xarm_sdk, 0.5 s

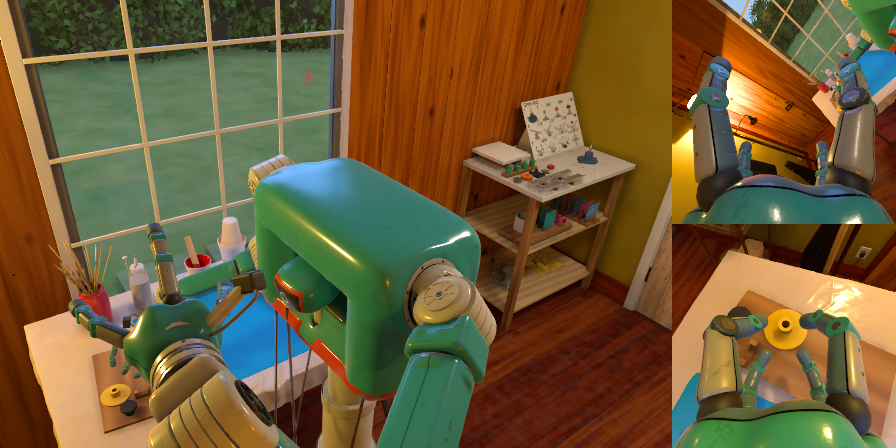R 376 -462 76, 74 26 -61, -18 -80 -57, 49, tips 0 -32 123, 31 0 123, 0 31 123, -31 0 123. L 430 201 756, -13 -99 -11, -98 14 -14, 126, tips 0 73 123, 73 0 123, 0 -73 123, -73 0 123. Base. Camera 542 661 1101, -52 -70 -50, -81 58 3
right.set_servo_cartesian([375.9, -462.3, 75.6, -137.3, -33.3, -39.8])
right.set_gripper_position(333)
right.move_thumb(0.0, -31.6, 122.8)
right.move_index(31.0, 0.0, 123.2)
right.move_middle(0.0, 31.2, 123.4)
right.move_ring(-31.0, 0.0, 122.9)
left.set_servo_cartesian([430.1, 200.7, 756.0, -127.2, -79.7, -150.7])
left.set_gripper_position(850)
left.move_thumb(0.0, 72.7, 123.1)
left.move_index(72.8, 0.0, 123.1)
left.move_middle(0.0, -72.8, 123.1)
left.move_ring(-72.8, 0.0, 123.1)
base.move(0.0, 0.0, 0.0)

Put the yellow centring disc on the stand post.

right.set_servo_cartesian([403.5, -455.8, 54.5, -137.4, -33.2, -39.7])
right.set_gripper_position(330)
right.move_thumb(0.0, -32.2, 123.0)
right.move_index(31.5, 0.0, 122.5)
right.move_middle(0.0, 31.3, 123.9)
right.move_ring(-30.4, 0.0, 123.1)
left.set_servo_cartesian([430.3, 200.7, 755.9, -127.1, -79.6, -150.8])
base.move(0.1, 0.0, 0.0)
